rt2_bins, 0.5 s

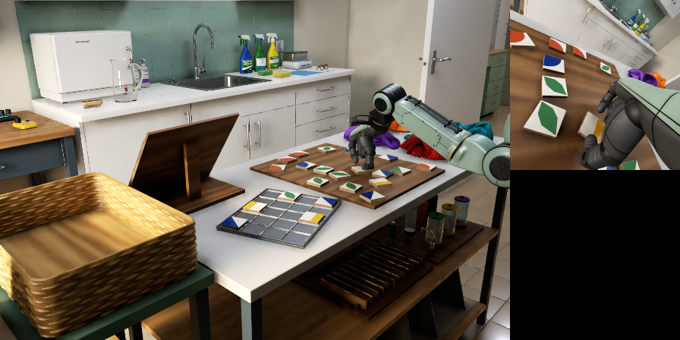R 598 59 28, 0 0 -100, 94 -35 0, 31, tips 21 22 130, 21 91 132, 8 53 89, -14 48 79. Base. Camera -402 1028 488, 82 -48 -32, -51 -86 -2

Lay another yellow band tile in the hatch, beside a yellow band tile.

0 128 128 119 128 128 128 186 128 128 128 128 128 128 128 128 128 128 128 128 128 128 128
